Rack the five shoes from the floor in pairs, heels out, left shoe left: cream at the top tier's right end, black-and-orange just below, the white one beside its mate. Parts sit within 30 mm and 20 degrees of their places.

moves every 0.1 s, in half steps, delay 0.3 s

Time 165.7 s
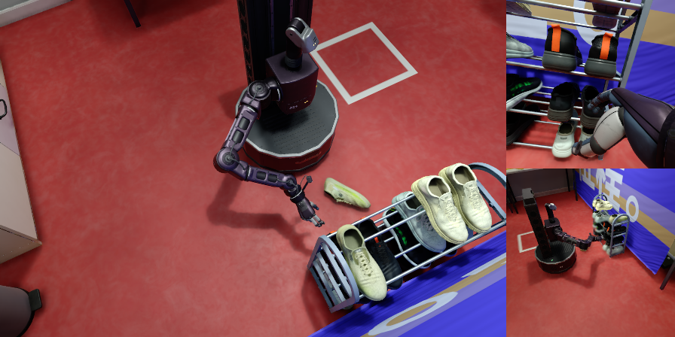C565 R544862357560579490514478404060t512503605i520576605m505576605r491534556l482532550e454804398

R500500500
hold
hold
B496500504
B485502515
B470504531
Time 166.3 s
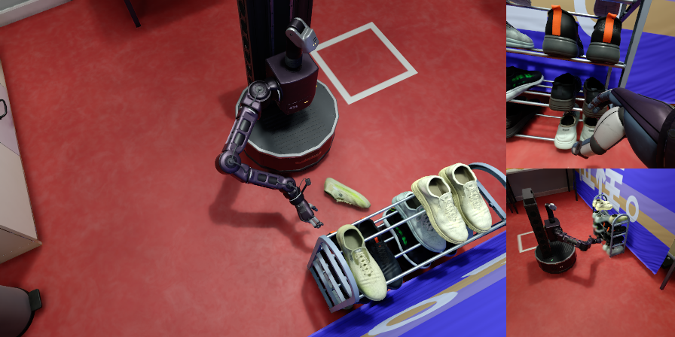C565 R544868358561579492514479403060t512503605i520576605m505576605r491534556l482532550e455810398

R500496502500500500500 B455505546
B445505556
B441505559
B443505558
B451504550
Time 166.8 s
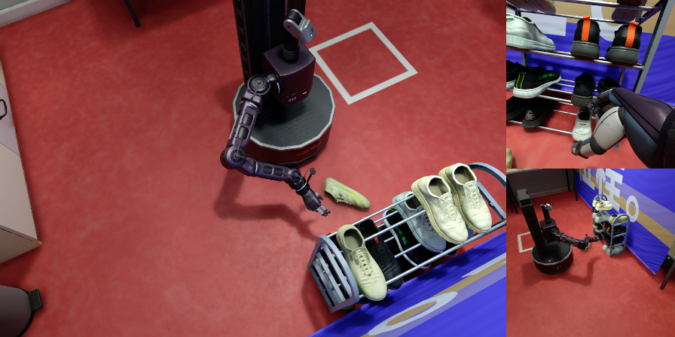C565 R554868375561579498524479405060t512503605i520576605m505576605r491534556l482532550e460809404

B464503538
B480502521
R500502500
B499500499
hold
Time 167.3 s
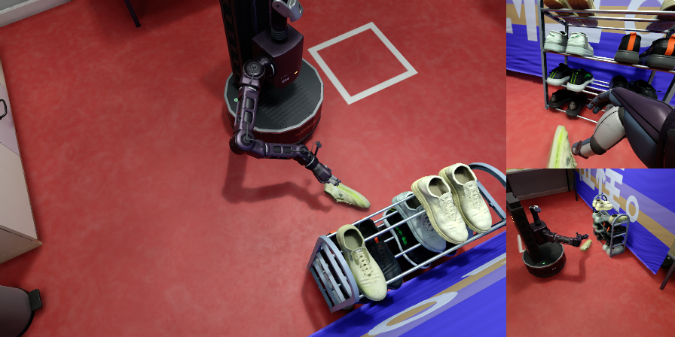C565 R566868406561579508540479411060t512503605i520576605m505576605r491534556l482532550e469809419

hold
hold
R498520502502500500500
R497544506504500500500
R495572509506500499500
